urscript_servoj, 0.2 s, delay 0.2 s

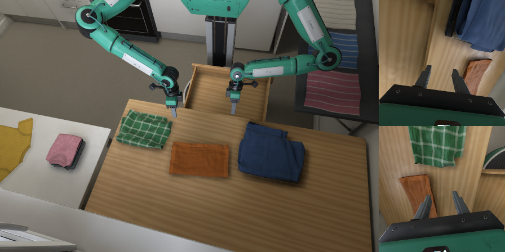R joints 89 29 -120 106 65 -57 -13, 556 -105 964, 23 5 -97, -96 -17 -23, 50. L joints 42 44 -90 120 15 -80 0, 441 167 871, 45 4 -89, 89 7 45, 50. Torso joints 800. Base. Camera 1079 194 1984, -40 -19 -90, -24 97 -9
servoj([1.5619, 0.5081, -2.0887, 1.8548, 1.1381, -1.0017, -0.2229]) # right
rq_move(139) # right
servoj([0.7300, 0.7662, -1.5641, 2.1015, 0.2666, -1.3883, 0.0076]) # left
rq_move(140) # left
set_torso([0.800])
set_base([0.000, 0.000, 0.0000])

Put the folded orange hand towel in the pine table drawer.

servoj([1.5166, 0.4527, -2.0934, 1.6968, 1.1890, -0.9442, -0.3132]) # right
servoj([0.8295, 0.6890, -1.4838, 1.9124, 0.5286, -1.3475, -0.1241]) # left
set_torso([0.799])
set_base([0.000, 0.000, 0.0001])
